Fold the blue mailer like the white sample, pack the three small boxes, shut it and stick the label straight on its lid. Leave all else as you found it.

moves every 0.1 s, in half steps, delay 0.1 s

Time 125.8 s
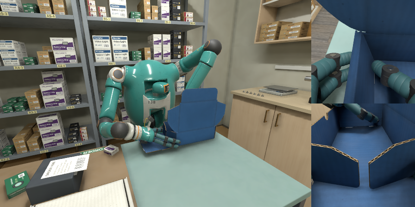C517 R510590405588534534536498407126t500425646i512575646m488575646e421592446 L562589417534557425409501458019t500520644i512483645m488484645e576490469

Ri500489504 Li500499500m500499500
Ri500488504 L499502498498502501500i500499500m500498500
Lt500499500i500498501m500497501
Rt500518505m500490503 Lt500498499
Ri500487504 Li500498500m500497501
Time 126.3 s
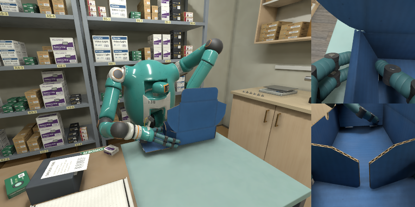C517 R510589405588534533535498407126t500425646i512575646m488575646e421592446 L562588417532559426408500460026t500524646i512480646m488481645e579488471

Rm500489504 Li500498500m500498501
Ri500486505 L500504500i500502501m500501501
Rm500488504 L500508500500500497500t500493498i500504499m500503499
Rt500516504i500485505 L500510500502500496500t500487496i500508498m500508498e507516495
L504510502501504502500t500483494i500512496m500511496e530518508
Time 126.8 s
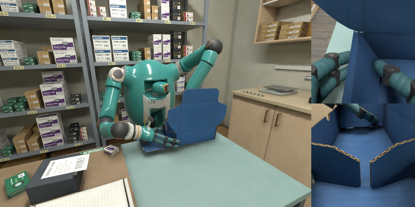C517 R510590405588534533535499406126t500426646i512576646m488576646e421592446 L562588416533558426408501461023t500521645i512480646m488481646e578489470

Ri500484505m500487504 L508506504497510507500t500487495e547514521
Rt500515505m500487505 L507502503497510507500t500490496i500511496m500510497e533508518
Ri500484505 L501502502t500491496i500511496m500509496
Li500509496
Ri500484505 Lt500488495i500512496m500511496
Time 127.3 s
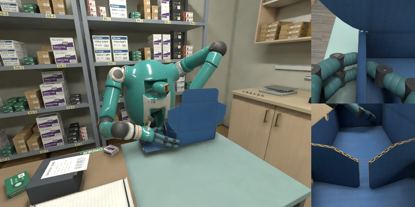C517 R510590405588534533535499406126t500425645i512575646m488575646e421591446 L563589417527559424406498465005t500511642i512488644m488489644e586492474

Rm500487504 Lt500485494i500515495m500513496
Ri500484505 Lt500488495i500512496m500511496
Lt500487495i500514495m500512496
Lt500486493i500515494m500513494
Rt500513504i500488504m500491503 Lt500481490i500518492m500517492
Rt500502500i500498500m500501498 Lt500479488i500520490m500519491
Rt500496496i500504496m500507494
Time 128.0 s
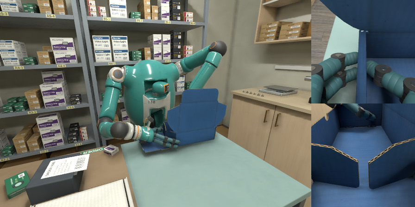C517 R510590405588534532535499406126t500424645i512574646m488574646e421592446 L563589417527559424406498465003t500510643i512489645m488490644e585491474

Rt500493495i500506495m500509493 Lt500479489i500520491
Rt500492494i500508494m500511493 Lt500485493i500515494m500514494
Rt500491494i500510494m500509495 Lt500486494i500514495m500513495
Rt500492496i500509496m500506497 Lt500482491i500515493m500516493
Lt500479489i500517492m500518492
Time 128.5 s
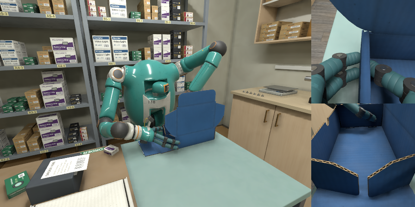C517 R510590405588534533535499406126t500415638i512584639m488586638e421592446 L562589417527559424406498465003t500511644i512490645m488490645e585492473

Ri500503499 Lt500476486i500519490m500520490
Rm500501500
Lt500476486i500520490m500521489
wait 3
R500498503t500508505i500492505m500493505
R500496503t500513508i500487508m500488508
Rt500512508m500488508
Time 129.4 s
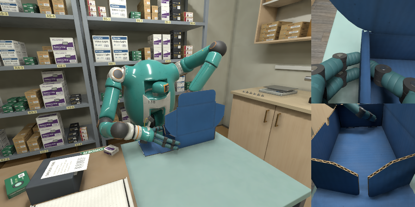C517 R510590405588534533535499406126t500412637i512587638m488588638e421592446 L562589417527559424406498465003t500511643i512491645m488490645e585491473

Rt500502501i500498501m500497501
R500500500t500512505i500490504m500489504
Rt500502501i500497502m500496502 L500502500502500499500
Rm500498502 L499504498503500490500e498510494
Rt500504502i500496502m500490503 L499508498507500483500e496520488
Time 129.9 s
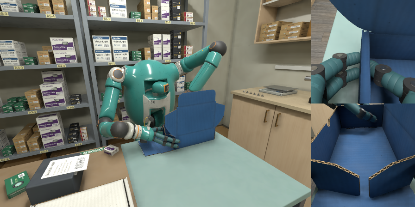C517 R510589406588534533535499406126t500425645i512576645m488575645e421592446 L562589417527559424406499465003t500511643i512491645m488490645e585491473

Rt500514505i500489504m500483504 L499510498509498479500e494524485
Rt500518505i500486504m500481504 L499514498509498479500e490524483
Rt500512504i500492503m500488503 L499514498509500479500e479516481
Rt500508502i500497501m500491502 L498514501511500477500t500478488i500523488
Rt500505502i500499501m500493502 L500514500512500479500
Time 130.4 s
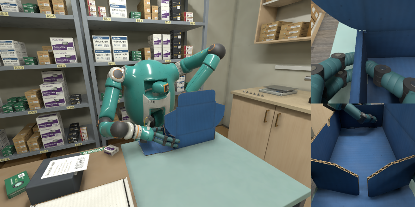C517 R510589406588534533535499406126t500425645i512573646m488572646e421592447 L562589417537558427408516465003t500509643i512488645m488491645e582495470

Rt500503501i500499500m500495501 L500512500510500480500
Rt500502501i500499500 L501512502508500487500t500479489i500526487
Rt500501501i500500499m500496501 L501512502
Rt500501500i500501500
Rt500501500m500497501 Li500528486
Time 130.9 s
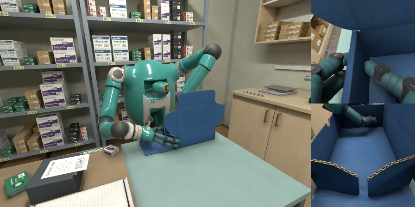C517 R510589406588534533535499406126t500423644i512575645m488573645e421592447 L562590416547555431412532466003t500509642i512486646m488491644e576495466

Rt500501500
hold
hold
Rt500500501
hold
R500498497t500501500
Rt500501500 Lt500480490i500528485
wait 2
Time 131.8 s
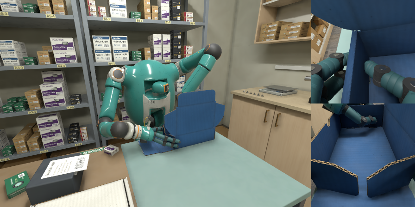C517 R510589406588534533535499406126t500422644i512576645m488573645e421591446 L562590416547555431412531466003t500509642i512486646m488491644e576495467

L503512500503502510500
L504510502502504523500
L506510501501506529500
L506512501501506529500e563508536
L504512499501506529500e571520540
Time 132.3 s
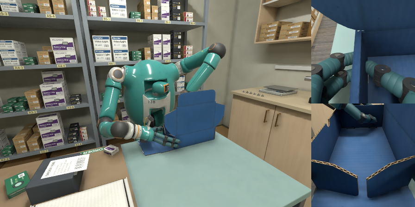C517 R510589406588534533535499406126t500422644i512576645m488572646e421591446 L562589417535561429407516468003t500510643i512488645m488491645e584494471

L504512499501506529500i500525488m500521489e568522543
L503512500501514519500e556522541
L503512500502524506500e550522538
L502512499503528500500t500477488i500522489e548524539
L502512499504530499500e546526541
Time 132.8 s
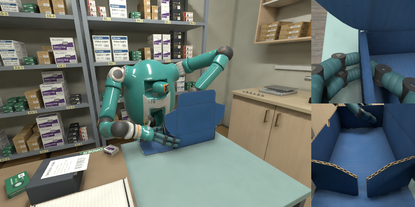C517 R510589406588534533535499406126t500422644i512576645m488572646e421591446 L563589417516565426402501480003t500511644i512490644m488492644e600498483

L502512499504530499500e547532545
L502512499503528500500e545540546
L500512497503518500500t500475486m500517490e529530531
hold
hold
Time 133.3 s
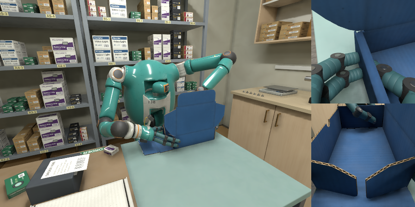C517 R510589406588534533535498406126t500421643i512576645m488572646e421592446 L563589417501565424400501499004t500512645i512489644m488494644e611505494

L487516499498506501500t500476486i500521491m500515492e523562518
L493516500493506500500t500479489i500518493m500512494e544616547
Rt500502501m500498501 L493518505493506500500t500479488i500516494m500511495e540636555
L488520504494506499500t500480490i500515495m500510496e524642554
L499518506494504499500t500481490i500515495m500510496e513642562
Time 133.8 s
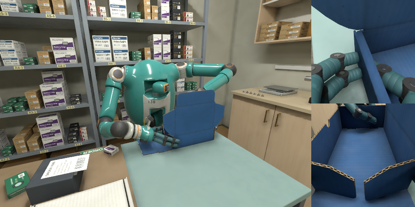C517 R510589406588534533535498407126t500419643i512576645m488571646e421591446 L562589416500560420400501500004t500512645i512488645m488493644e618524502

L495520503496504501500t500482491i500515495m500510496e494650563
L495522503496504501500t500483491e470668568
L494520502494504499500i500514495m500510496e440684570
L483516497493506500500m500510496e397696562
L494520499493504500500e353696563
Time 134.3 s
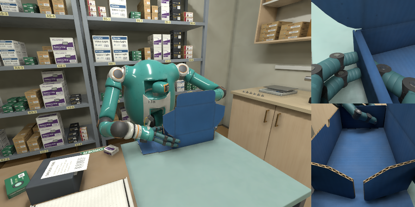C517 R510589406588534533536498407126t500418642i512576645m488570647e421591446 L561589416500554416400502501004t500511645i512487645m488492644e613566518

Rt500508504i500498501m500504500 L517532510497500500500e358648563
Rt500510505 L521534512499498498500e418572544
Rt500511506 Le474524533
Rt500510505m500501500
Rt500510505
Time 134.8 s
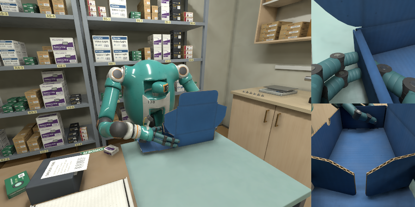C517 R510589406588533533536499407126t500420644i512576646m488574647e421591446 L561589416500553415400500500005t500512645i512488645m488493644e588595525

Rt500511504i500498501
Rt500511504i500497501
Rt500512504
Ri500496502
R504502499t500515505i500489504m500490503
R502504499t500527507i500478507m500479506
R502508499t500540508i500467508m500469507 Lt500483492m500508497
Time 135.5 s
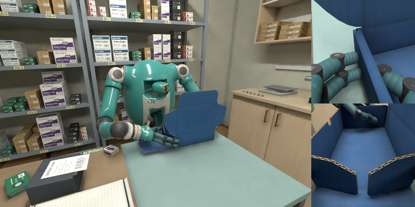C517 R509589406588533534536499407126t500423645i512577645m488575646e421591446 L562589416501553415400500499005t500512645i512488645m488493644e587595525

R500508500t500539507i500472506
R500508503t500536507i500476505m500474505
R500506500t500535507i500479505m500476505
Rt500533507m500477505
Rt500532507i500480505m500478505
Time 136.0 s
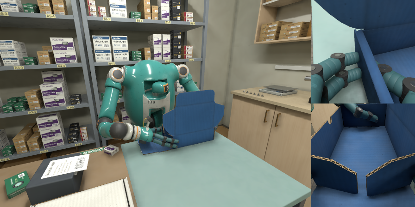C517 R509590406588533533536499407126t500424645i512572647m488572647e420592447 L562589416501553415400501499005t500512645i512488645m488493644e587595525

Rt500531507i500481505m500479505
Rt500530507i500482505
Rm500480505
Rt500529507i500483505
hold
hold
Lt500490496i500507498m500505499
Lt500499500i500501500m500501500
Lt500501500i500499500m500499500
L512532506t500502500i500497500m500497500
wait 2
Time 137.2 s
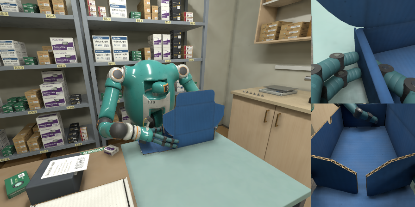C517 R509590406588533533536499407126t500424645i512573647m488572647e420592447 L562590416501554416400500499009t500515646i512486646m488491644e587595524

Lt500500499
Li500501500
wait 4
Lt500499500
hold
hold
R500506497500502497500
R498506497501502492500
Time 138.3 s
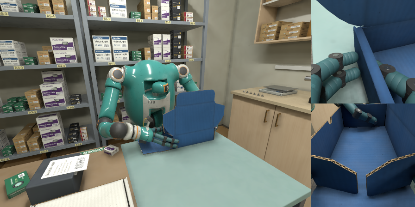C517 R509590406588533534536499407126t500424645i512573647m488572647e420592447 L562590417501555417400500499011t500516645i512486646m488489644e588595524

R498506497503502490500 Lt500498500
R499506496503502490500
hold
R498504497500502497500
Li500501500
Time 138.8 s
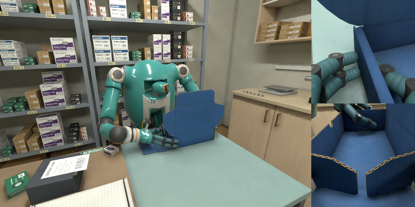C517 R509590406590526534536499407126t500424645i512572647m488572647e421594449 L562590417501555417400500499011t500515645i512486646m488489644e588595524

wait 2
L512528503i500502499
L512530503
L512532503
L512534503493504497500e493512542
R499504496t500530507i500484504m500479505 L514536502t500499499e484518543
L514536502e480522544
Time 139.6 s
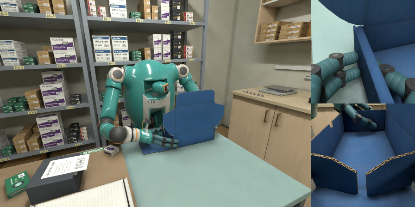C517 R509590407590526534536499407126t500424645i512573647m488572647e421594449 L562590417500556417400499499010t500515645i512486645m488489644e587595524

Le485518545
L514536502
hold
hold
Lt500499500i500502499
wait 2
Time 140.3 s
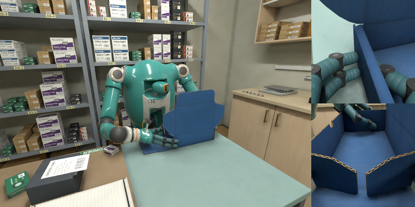C517 R510590407590526534536499407126t500424645i512572647m488572647e421593449 L562590417500557418400499499011t500516644i512486645m488489644e584596524

Lt500502501i500497501m500500502
hold
Lm500501502
Li500498501m500504501
Lm500505500
Lt500496499i500501500m500502499
Lt500490496i500506498m500506496
Ri500485504m500480505 Lt500484493i500511496m500511494
Li500510496
